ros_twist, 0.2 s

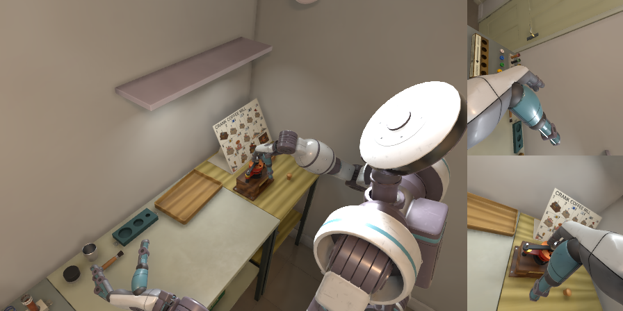R 606 -270 997, 1 0 -100, 94 -35 1, 84, tips 22 -14 152, 23 126 154, 9 54 93. L 541 545 1250, 88 -47 11, -47 -80 36, 119, tips 21 14 152, 30 -130 154, 6 -130 154. Base. Camera 39 754 2001, 46 -63 -63, -79 -61 4

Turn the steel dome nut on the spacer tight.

right_twist: {linear: {x: 0.044, y: -0.032, z: -0.002}, angular: {x: 0.00, y: 0.00, z: 0.00}}
right_gripper: {position: 0.084}
right_thumb: {thumb_x: 0.000, thumb_y: 0.000, thumb_z: 0.000}
right_index: {index_x: -0.006, index_y: 0.016, index_z: -0.008}
right_middle: {middle_x: 0.000, middle_y: 0.000, middle_z: 0.000}
left_twist: {linear: {x: 0.000, y: 0.000, z: 0.000}, angular: {x: 0.00, y: 0.00, z: 0.00}}
left_gripper: {position: 0.119}
left_thumb: {thumb_x: 0.000, thumb_y: 0.000, thumb_z: 0.000}
left_index: {index_x: 0.000, index_y: 0.000, index_z: 0.000}
left_middle: {middle_x: 0.000, middle_y: 0.000, middle_z: 0.000}
cmd_vel: {linear: {x: 0.002, y: 0.001}, angular: {z: 0.00}}
